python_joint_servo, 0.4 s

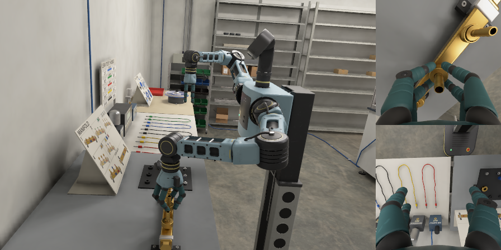R joints -3 119 23 120 -56 90 127, 363 -305 300, 0 0 -100, 0 100 0, 112, tips 19 -66 131, 19 66 131, -19 66 131, -19 -66 131. L joints 61 82 -70 107 -96 83 -119, 422 403 78, 0 0 -100, -81 -59 0, 9, tips 19 12 130, 19 -12 130, -19 -15 130, -19 15 130. Torso joints 755. Base. Camera 395 1271 639, -2 -95 -30, -100 0 7
right.servo_j([-0.055, 2.074, 0.400, 2.100, -0.974, 1.577, 2.221])
right.gripper.move(0.112)
right.move_thumb(0.019, -0.066, 0.131)
right.move_index(0.019, 0.066, 0.131)
right.move_middle(-0.019, 0.066, 0.131)
right.move_ring(-0.019, -0.066, 0.131)
left.servo_j([1.066, 1.422, -1.219, 1.860, -1.683, 1.446, -2.083])
left.gripper.move(0.009)
left.move_thumb(0.019, 0.012, 0.130)
left.move_index(0.019, -0.012, 0.130)
left.move_middle(-0.019, -0.015, 0.130)
left.move_ring(-0.019, 0.015, 0.130)
torso.move(0.755)
base.move(0.000, 0.000, 0.000)

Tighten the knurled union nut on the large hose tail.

right.servo_j([-0.054, 2.073, 0.399, 2.101, -0.975, 1.577, 2.222])
left.servo_j([1.054, 1.424, -1.206, 1.861, -1.682, 1.448, -2.636])
left.gripper.move(0.015)
left.move_thumb(0.018, 0.019, 0.131)
left.move_index(0.019, -0.018, 0.130)
left.move_middle(-0.019, -0.018, 0.130)
left.move_ring(-0.019, 0.018, 0.130)
